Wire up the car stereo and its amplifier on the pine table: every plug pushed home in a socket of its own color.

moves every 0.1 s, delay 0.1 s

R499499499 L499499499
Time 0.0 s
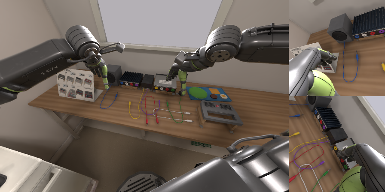C544 R538571340500600500465500594096t515488623i521606624m504606625r487607622l472604602e614518280 L455573352500600499535499406096t515512623i521394624m504394625r487393622l472396602e405543282 E479543

Rm500498500
Ri498500500m500481499r500489501l500498501
Ri496500500m500456485r500458494l502476507
Ri495500500m502444462r502436467l506446496
Rm502458456r503448447l507438468
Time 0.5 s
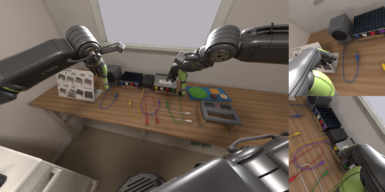C544 R538571340500600500465500594086t515488623i518605624m504573618r487578620l473590608e614518281 L455573352500600499535499406096t515512623i521394624m504394625r487393622l472396602e405543282 E479543

Ri498500500m502481468r502475456l504461454
Rl502488462
Rm500499494l500500484
Rm500500495r500501495l501500495
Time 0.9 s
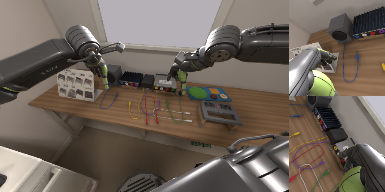C544 R538571340500600500465500594072t515488623i516605624m506543579r490539571l478539563e614518281 L455573352500600499535499406096t515512623i521394624m504394625r487393622l472396602e405543282 E479543

R500498499
R500497501502499500500
R500495505504498501500l500501499
R501493509506498502500e504505497
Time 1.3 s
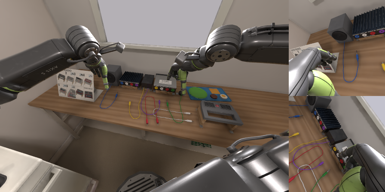C544 R538570341499600503463497593072t515488623i516605624m506544574r490540567l479539560e615519280 L455573352500600499535499406096t515512623i521394624m504394625r487393622l472396602e405543282 E479543

R502490514509497503500e505506496
R502487518512495503500e507508495
R503484521515494503500e508511496
R504481523518493502500e509514495
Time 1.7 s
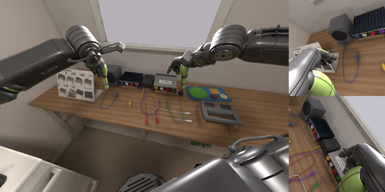C544 R539566349495598517459483589072t515488623i516605624m506544574r490540566l479539560e617521279 L455573352500600499535499406096t515512623i521394624m504394625r487393622l472396602e405543282 E479543

R505478524520493502500e509515495
R505476524522492501500e510518496
R506474524524490500500e510520497
R505473523526489498500e510523498
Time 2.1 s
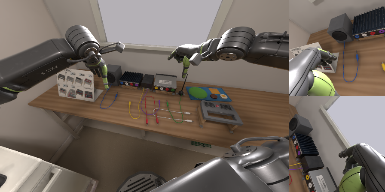C544 R542556361490589545449456574072t515488623i516605624m506544574r490540566l479539560e621527277 L455573352500600499535499406096t515512623i521394624m504394625r487393622l472396602e405543282 E479543

R504472521529489497500e509524499
R503472517530488495500
R500473513532487492500
R496475510533487490500 L500499498
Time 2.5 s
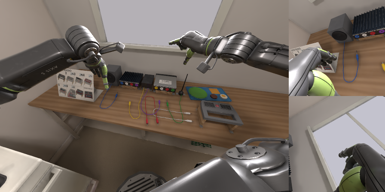C544 R543543371484563576435435540072t515488623i516605624m506544574r490540566l479539560e624537276 L455573352500600499535499406096t515512623i521394624m504394625r487393622l472396602e405543282 E479543

R491478505534486488500
R485482500535485486500
R479487494537484484500
R474494490537484482500
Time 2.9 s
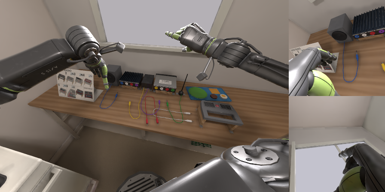C544 R538534373473522594419442490072t515488623i516605624m506544574r490540566l479539560e626549280 L455573352500600499535499406096t515512623i521394624m504394625r487393622l472396602e405543282 E479543

R468500485537483479500
R464508480538481477500
R461517476538480476500e489517524
R460524475538479475500e487509524 Le500499500
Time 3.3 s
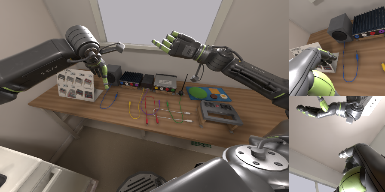C544 R523534366449482584416489446072t515488623i516605624m506544574r490540566l479539560e623559288 L455573352500600499535499406096t515512623i521394624m504394625r487393622l472396602e405543282 E479543

R461532473538478473500e485504526
R464540473537477471500e483504526
R470546476535476470500e481500527
R478550480534475469500e480495526
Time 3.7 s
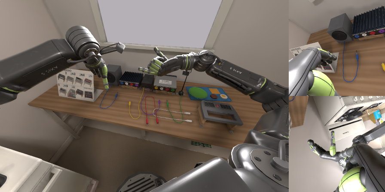C544 R504552353412475541453562437072t515488623i516605624m506544574r490540566l479539560e615562302 L455573352500600499535499406096t515512623i521394624m504394625r487393622l472396602e405543282 E479543

R486552485533475468500e481491524
R495551491531476467500e481488522
R505548498530477466500e481485520 Le500500500
R514543506527479465500e481482517
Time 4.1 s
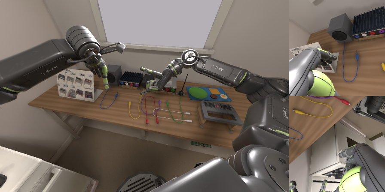C544 R501574348400506505504593464072t515488623i516606624m506544574r490540566l479539560e608559309 L455573352500600499535499406096t515512623i521394624m504394625r487393622l472396602e405543282 E479543

R521536512525481465500e480481516
R526526518523483465500e481482514
R530517521520486466500e483480511
R533509523518488467500e484480509
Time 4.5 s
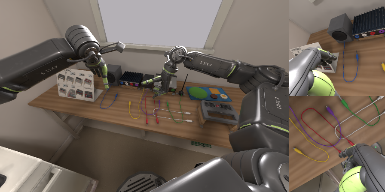C544 R511590354418557490557582506072t515488623i516606624m506544574r490540566l479539560e601551316 L455573352500600499535499406096t515512623i521394624m504394625r487393622l472396602e406543282 E479543

R534500523516490469500e484478507
R533494523514493471500e486480505
R531488521513495473500e488484504
R528485517511497476500e489485503
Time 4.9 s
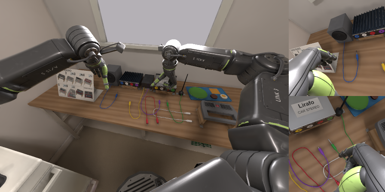C544 R528591364453588498584545531072t515488623i516606624m506544574r490540566l479539560e595542319 L455573352500600499535499406096t515512623i521394624m504394625r487393622l472396602e406543282 E479543

R524483514509498480500e491485501
R520484512508499483500e492488501
R515485509506500486500e493491501
R511488505504500490500e494493501
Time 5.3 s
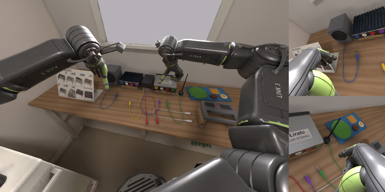C544 R540585371481598509592514537072t515488623i516606624m506544574r490540566l479539560e591536319 L455573352500600499535499406096t515512623i521394624m504394625r487393622l472396602e406543282 E479543

R507491503503500494500
R503495501502500497500
hold
R499499498
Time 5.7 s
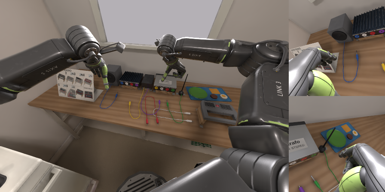C544 R543583373489599512592505538072t515488623i516606624m506544574r490540566l479539560e590534319 L455573352500600499535499406096t515512623i521394624m504394625r487393622l472396602e406543282 E479543

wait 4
R499498498
hold
R499498498
hold
hold
R500510497500503499500t500504501i500496501e498499501
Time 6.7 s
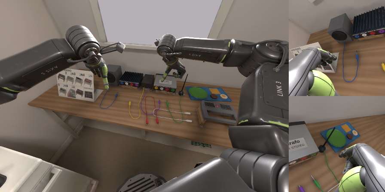C544 R543582372489599512593506538072t515488623i516606624m506544574r490540566l479539560e590534319 L455573352500600499535499406096t515512623i521394624m504394625r487393622l472396602e406543282 E479543

R502523495500507499500t500512501i500489501e496499502
R503533494501509499500t500511501i500488501e494505505 L499499499
R503539493501510499500t500512499i499486495
R503544492501512498500t500510494i500487488
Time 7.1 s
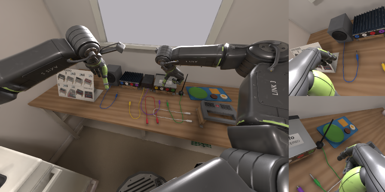C544 R544594371492599513596504528055t515499624i516594625m506544574r490540566l479539560e589534320 L455573352500600499535499406096t515512623i521394624m504394625r487393622l472396602e406543282 E479543

R503545492500512498500t500512487i501487483
R503545492500512499500t500511484i501490487
R504544492501512499500t501510488i501490494
R503542492501512498500t501509495i500497500
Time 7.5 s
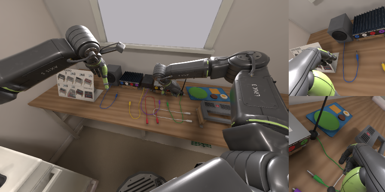C544 R545614368496599515600502509032t516514611i516577608m506544574r490540566l479539560e585543324 L455573352500600499535499406096t515512623i521394624m504394625r487393622l472396602e406543281 E479543

R503539493500510498500t500507497i500495498m500500499r500500499l500500499
R502532494500508499500t500500499i501496500m501500500l501500500
R502523495500507500500t500503499m500500501
R501511497m500500501
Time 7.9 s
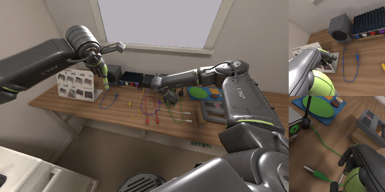C544 R547631366501599515600500495022t516520607i517570607m506544574r490540566l479539559e581551328 L455573352500600499535499406096t515512623i521394624m504394625r487393622l472396602e406543281 E479543

R500502498
Rt501503500
Rt501506498i501493497m500500498r500500499l500500499
R499500501t500501500i499500500m500500499r500500501l500499500
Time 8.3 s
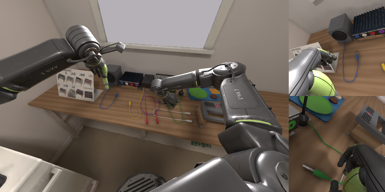C544 R547633365501599515600500493016t517525606i518568608m506544574r490540566l479539559e580553328 L455573352500600499535499406096t515512623i521394624m504394625r487393622l472396602e406543281 E479543

R499509507i499502500
R498518512500500499500i499504501m500500501r500500501l500500501
R498521512
R498518508
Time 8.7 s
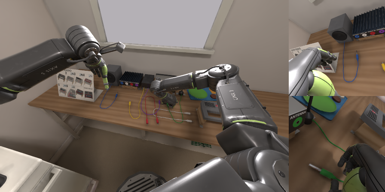C544 R546638369502599514600499493017t517525607i517569608m506543574r490540566l479539560e578555329 L455573352500600499535499406096t515512623i521394624m504394625r487393622l472396602e406543282 E479543

R500511503501500500500
R500505500
hold
hold
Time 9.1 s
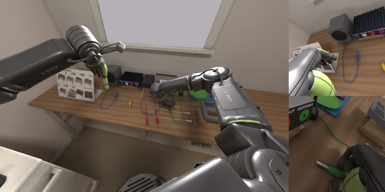C544 R546643371501599515600500493017t517524606i517569608m506543574r490540566l479539560e575559330 L455573352500600499535499406096t515512623i521394624m504394625r487393622l472396602e406543281 E479543

hold
Rt501505500i501495500
hold
Ri501495500
Ri500495500
Ri500495500
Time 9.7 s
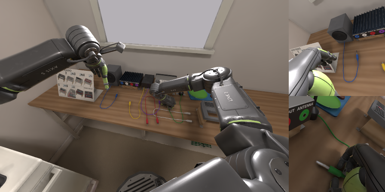C544 R546643371501599515600500493011t518529606i518565608m506543574r490540566l479539560e575559330 L455573352500600499535499406096t515512623i521394624m504394625r487393622l472396602e406543282 E479543

Rt499497500i500495500
Ri501495500
Ri501495500
Ri501495500
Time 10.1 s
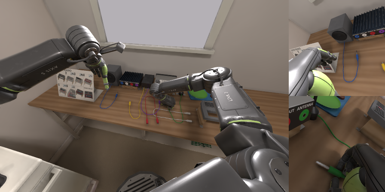C544 R546643371501599515600500493009t517527606i518559608m506543574r490540566l479539560e575559330 L455573352500600499535499406096t515512623i521394624m504394625r487393622l472396602e406543281 E479543

R499499499i500495500
Ri500495500
Rt501504499i501496498r500500499l500500499
Rt501512496i502491493m500500497r500500497l500500497
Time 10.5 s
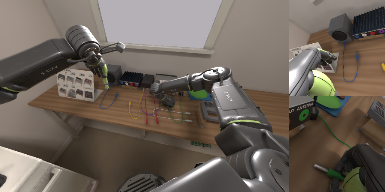C544 R546643371501599515600500493007t517527606i519554608m506543574r490540566l479539560e575559330 L455573352500600499535499406096t515512623i521394624m504394625r487393622l472396602e406543282 E479543

Rt502518493i503486489l501500497
R500499499m500500497r500500497
R500500499t502515493i502483490m500500497r500500497l501501497
Rt502515492i503482488m500500497
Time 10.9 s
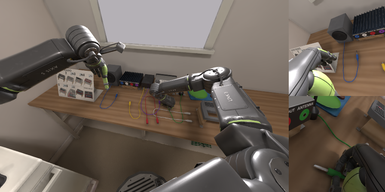C544 R546643371501599515600500493001t517533606i520554608m506543571r490540563l479539557e575559330 L455573352500600499535499406096t515512623i521394624m504394625r487393622l472396602e406543282 E479543

Rt502517490i504479485m500500497r500500497
Rt503519488i505477482m500500497r500500497l500500498
Rm500500497l500500498
Rm500500497r500501497l500501498
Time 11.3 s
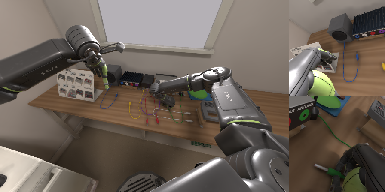C544 R546643371501599515600500493000t517534606i519554608m506544568r490540560l479540554e575559330 L455573352500600499535499406096t515512623i521394624m504394625r487393622l472396602e406543282 E479543

Ri505478483m500500497l500501498
R501500499
R500495499
R500490499m500501499r500501499l500501499
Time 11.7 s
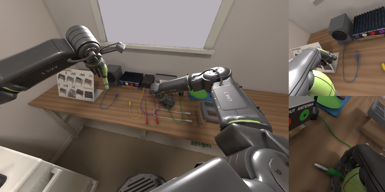C544 R546643371501599515600500493000t517534606i519554608m506544564r490541557l478541552e575559330 L455573352500600499535499406096t515512623i521394624m504394625r487393622l472396602e406543282 E479543

R500482499501502500500
R501476499502504501500
R505474503503508501500t502519487r499501499
R512477509504512502500
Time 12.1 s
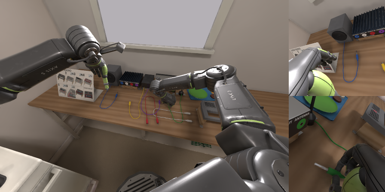C544 R547636371501599516599500490001t518534606i519554608m506545563r490542556l478542551e577556329 L455573352500600499535499406096t515512623i521394624m504394625r487393622l472396602e406543281 E479543

R517486513506514502500
R519497514506513501500
R515502510504509501500
R507501504502504500500
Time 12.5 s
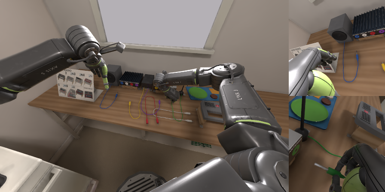C544 R553631376503597523596504471000t518534606i519554609m506545563r490542556l478542551e580554328 L455573352500600499535499406096t515512623i521394624m504394625r487393622l472396602e406543281 E479543

hold
hold
hold
R501497505498499501500
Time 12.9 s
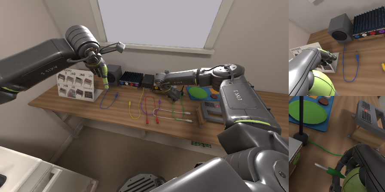C544 R555631378504597525595505468000t518534606i519554609m506545563r490542556l478542551e580555328 L455573352500600499535499406096t515512623i521394624m504394625r487393622l472396602e406543281 E479543

R502496512496498502500
R503496515495497502500
R503496514495497501500
R502497510
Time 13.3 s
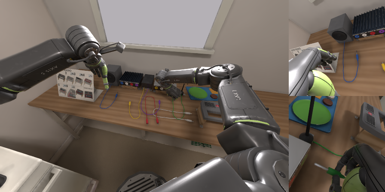C544 R557631383501598519596505471000t518534606i519554609m506545563r490542556l478542551e578555329 L455573352500600499535499406096t515512623i521394624m504394625r487393622l472396602e406543281 E479543

R501498506
hold
hold
hold
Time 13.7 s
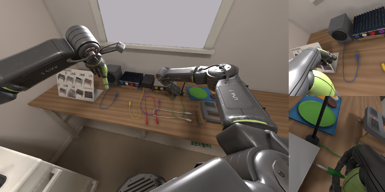C544 R557631385500599517596505472000t518534606i519554609m506545563r490542556l478542551e577555329 L455573352500600499535499406096t515512623i521394624m504394625r487393622l472396602e406543281 E479543

R500498500
R501498502
R501498503
R501498503
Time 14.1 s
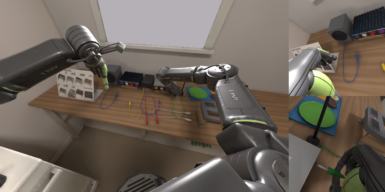C544 R558630386500598517596505471000t518534606i519554609m506545563r490542556l478542551e577556329 L455573352500600499535499406096t515512623i521394624m504394625r487393622l472396602e406543281 E479543

R500498504
R500498506
R500498507
R501498507
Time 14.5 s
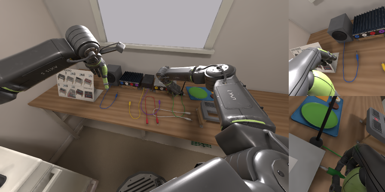C544 R558630389500599517596505471000t517534606i519554609m506545563r490542556l478542551e575556330 L455573352500600499535499406096t515512623i521394624m504394625r487393622l472396602e406543281 E479543

R502498507
R502499508
R501499508
R501498509
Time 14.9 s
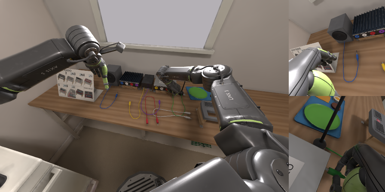C544 R559631392500599517596505471000t516534606i519555609m506545563r490542556l478542551e573557331 L455573352500600499535499406096t515512623i521394624m504394625r487393622l472396602e406543282 E479543

R501498511
R501498512
R500498511
R499498511
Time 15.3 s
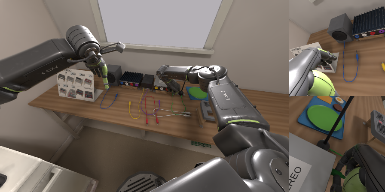C544 R559631395500599516596504471000t516535606i519555609m506545563r490542556l478542551e570558332 L455573352500600499535499406096t515512623i521394624m504394625r487393622l472396602e406543282 E479543

R499498511
R499498510501499501500
hold
hold
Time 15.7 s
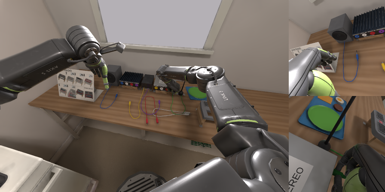C544 R559631396500599517596505471000t514536605i518556609m506545563r490542556l478542551e569559333 L455573353500600500535500406096t515512623i521394624m504394625r487393622l472396602e406543283 E479543

R499498504
R499498500
R499498497
R499498496
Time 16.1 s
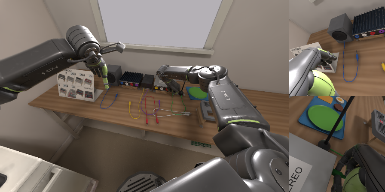C544 R559631394500598518596505471000t515535606i519555609m506545563r490542556l478542551e571558331 L455573352500600499535499406096t515512623i521394624m504394625r487393622l472396602e406543282 E479543

R499498498
R500498500
hold
hold
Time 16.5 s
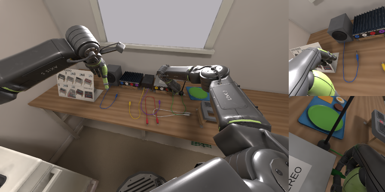C544 R559630394500598517596505472000t516535606i519555609m506545563r490542556l478542551e572558331 L455573352500600499535499406096t515512623i521394624m504394625r487393622l472396602e406543282 E479543

hold
hold
Li499500500m500507500r500502500
Li497500500m500533494r500520501l501508504
Li495500500m501556473r501552487l503537506
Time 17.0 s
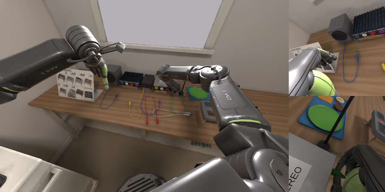C544 R559630394499598517596505472000t516535606i519555609m506545563r490542556l478542551e572558331 L455573352500600499535499406096t515512623i521394624m504395625r487393622l472396602e406543281 E479543

Li495500500m502552457r502563458l507561486
Lm501529460r502543447l507555457
Lr502515460l504527453
Lm501503492r501502486l501504471
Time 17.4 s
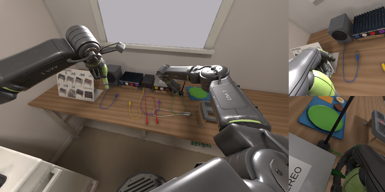C544 R559630394500598517596505472000t516535606i519555609m506545563r490542556l478542551e572558331 L455573352500600499535499406072t515512623i516395624m505455586r489459585l478457590e406543281 E479543

Lm501500494r500500498l500499493
Lr500500497l500500497
Lm500499497r500500498l500500498
Rt503516490i504480486r500501500 L499499498t500496501i500508501r500500497
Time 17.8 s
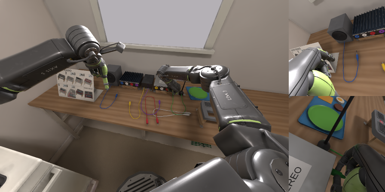C544 R559630394500598517596505472000t516535606i519555609m506545563r490542556l478542551e572558331 L455573352500600499535499406072t515512623i515395624m506456575r490460569l479461562e406543281 E479543

Rt501506497i502491496 L494503491500496500500t500488501i500517498
Rt500499500i500501500r500499500 L487507482501492499500t500489501i500516497
Rt500497500i499502499r500499500 L481510475501489499500t500488499i500515487
R499498499t500495500i498504499 L478511471500486499500t500490494i501513485
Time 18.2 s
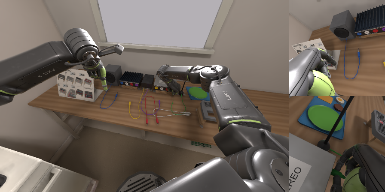C544 R559630394499598517596505472001t515534607i520556610m506545563r490542556l478542551e571558331 L452575348501600500541500409054t515502624i515411623m506456574r490460567l479461560e403544280 E479543

R499492497t501492500i498509498m500499505r500498502l500499501 L478512470500485499500t500488487i501511488
R498484493t502493500i499509498m500498507r500499506l501498505 L479512470501486499500t500488484i501510494e481498482
R498478490500496499500t502500500i499505499m500498507r500499505l500498504 L482510474500488499500t501489488i501507499e484494483
R497476489500492499500m500500506r500500504l501498506 L485507479500491499500t501488494e490492487
